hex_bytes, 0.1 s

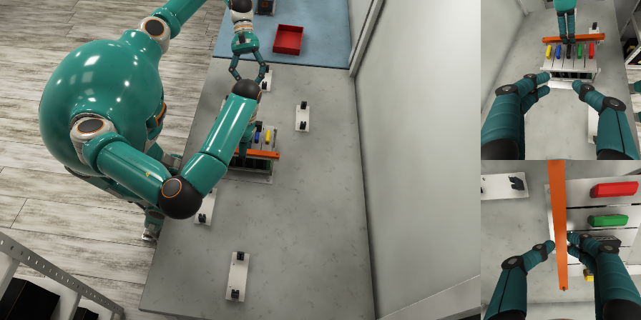R 13 793 580, -1 100 0, 14 0 99, 18, tips 0 -18 145, 12 17 147, -12 17 146. L 30 707 791, 12 65 -75, -97 23 4, 34, tips 0 26 146, 12 -25 146, -12 -25 147. Base. Camera 921, 0 83 56, 100 0 0

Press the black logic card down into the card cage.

8017FF7AC800800800C6C8007E880080081F7FF800800800800800800800800800BA8800800800800800800800800800800800800
